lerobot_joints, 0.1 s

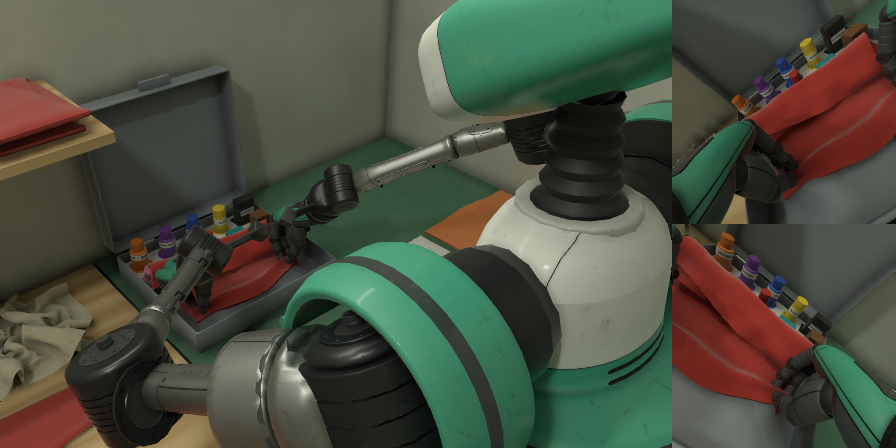R joints 85 30 -109 72 -130 36 -114, 640 -125 21, 4 6 -100, 99 9 4, 0, tips 18 42 122, 25 56 125, 5 54 124, -10 43 56, -22 42 51. L joints 67 26 -81 73 34 -52 60, 631 75 23, 4 -5 -100, -100 4 -4, 0, tips 16 -35 125, 25 -49 125, 7 -51 126, -10 -41 57, -21 -41 51. Torso joints 259. Base. Camera -194 457 789, 63 -53 -56, -64 -77 0
{"right_j1.pos": 85.1, "right_j2.pos": 30.3, "right_j3.pos": -109.2, "right_j4.pos": 72.2, "right_j5.pos": -130.4, "right_j6.pos": 35.6, "right_j7.pos": -114.0, "right_grip.pos": 0, "right_thumb_x.pos": 18.0, "right_thumb_y.pos": 42.3, "right_thumb_z.pos": 122.0, "right_index_x.pos": 24.9, "right_index_y.pos": 56.3, "right_index_z.pos": 124.8, "right_middle_x.pos": 4.5, "right_middle_y.pos": 53.6, "right_middle_z.pos": 123.7, "right_ring_x.pos": -10.1, "right_ring_y.pos": 43.2, "right_ring_z.pos": 56.2, "right_little_x.pos": -21.5, "right_little_y.pos": 41.9, "right_little_z.pos": 51.1, "left_j1.pos": 67.1, "left_j2.pos": 25.5, "left_j3.pos": -80.7, "left_j4.pos": 72.7, "left_j5.pos": 33.7, "left_j6.pos": -52.0, "left_j7.pos": 60.2, "left_grip.pos": 0, "left_thumb_x.pos": 15.5, "left_thumb_y.pos": -34.7, "left_thumb_z.pos": 125.2, "left_index_x.pos": 24.9, "left_index_y.pos": -48.6, "left_index_z.pos": 125.2, "left_middle_x.pos": 7.1, "left_middle_y.pos": -51.3, "left_middle_z.pos": 126.3, "left_ring_x.pos": -9.8, "left_ring_y.pos": -41.0, "left_ring_z.pos": 57.0, "left_little_x.pos": -21.4, "left_little_y.pos": -41.0, "left_little_z.pos": 51.5, "t1.pos": 258.6, "forward.pos": 0.0, "left.pos": 0.0, "turn_left.pos": 0.0}

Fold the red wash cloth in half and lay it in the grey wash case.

{"right_j1.pos": 84.9, "right_j2.pos": 30.0, "right_j3.pos": -109.3, "right_j4.pos": 71.7, "right_j5.pos": -130.0, "right_j6.pos": 35.4, "right_j7.pos": -114.4, "right_grip.pos": 0, "right_thumb_x.pos": 18.9, "right_thumb_y.pos": 68.1, "right_thumb_z.pos": 109.0, "right_index_x.pos": 20.7, "right_index_y.pos": 40.6, "right_index_z.pos": 117.8, "right_middle_x.pos": 5.0, "right_middle_y.pos": 40.9, "right_middle_z.pos": 116.9, "right_ring_x.pos": -9.8, "right_ring_y.pos": 42.9, "right_ring_z.pos": 56.1, "right_little_x.pos": -21.2, "right_little_y.pos": 41.9, "right_little_z.pos": 51.1, "left_j1.pos": 66.8, "left_j2.pos": 25.2, "left_j3.pos": -80.9, "left_j4.pos": 71.8, "left_j5.pos": 33.6, "left_j6.pos": -51.5, "left_j7.pos": 60.2, "left_grip.pos": 0, "left_thumb_x.pos": 19.4, "left_thumb_y.pos": -72.0, "left_thumb_z.pos": 107.4, "left_index_x.pos": 17.8, "left_index_y.pos": -31.7, "left_index_z.pos": 117.6, "left_middle_x.pos": 4.1, "left_middle_y.pos": -33.5, "left_middle_z.pos": 115.6, "left_ring_x.pos": -9.8, "left_ring_y.pos": -43.2, "left_ring_z.pos": 55.6, "left_little_x.pos": -21.4, "left_little_y.pos": -41.9, "left_little_z.pos": 50.6, "t1.pos": 258.2, "forward.pos": 0.1, "left.pos": 0.0, "turn_left.pos": 0.0}
